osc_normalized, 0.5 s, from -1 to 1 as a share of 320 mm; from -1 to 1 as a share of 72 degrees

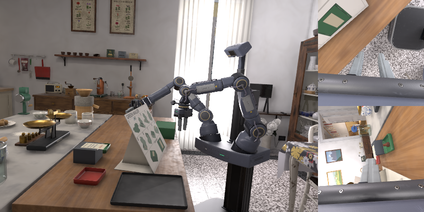R 620 -434 180, 91 35 -21, -19 -7 -98, 0. L 484 -21 140, 0 0 -100, -100 -1 0, 30. Base. Camera 1415 924 463, -61 -78 -15, -79 61 6

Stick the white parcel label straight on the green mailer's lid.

[0.000, 0.000, 0.000, 0.000, 0.000, 0.000, 1.00, 0.000, 0.000, 0.000, 0.000, 0.000, 0.000, 0.46, 0.002, -0.001, 0.012]
